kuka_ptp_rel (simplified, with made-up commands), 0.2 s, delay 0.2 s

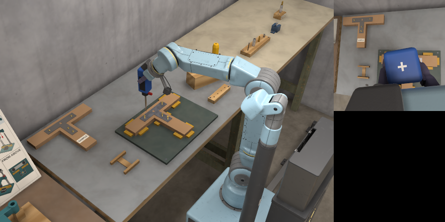R joints -22 -5 -8 98 -17 53 -11, 506 102 233, 64 13 -75, 21 -98 1, 42. Torso joints 312. Base. Camera -302 950 1107, 47 -58 -66, -77 -63 1

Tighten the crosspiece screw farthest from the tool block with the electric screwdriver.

PTP_REL {A1 -0.01, A2 0.04, A3 0.09, A4 0.22, A5 -0.01, A6 -0.30, A7 0.26}
GRIP(31.8)
